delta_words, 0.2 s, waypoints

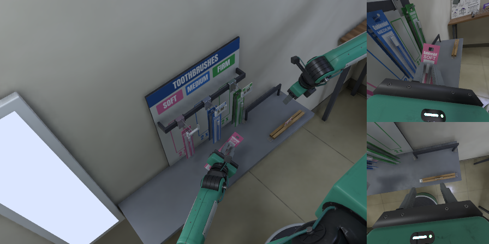R 328 938 790, -21 94 26, 79 0 62, 64. L 58 1036 626, 36 26 90, 76 47 -44, 22. Base. Camera 1217, -10 80 60, 99 13 0

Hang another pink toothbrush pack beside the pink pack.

R right 11 down 52 away 10 tipaway 0 L left 14 up 11 near 9 tipaway 8 ccw 4 tipright 2 close 3 B500500500
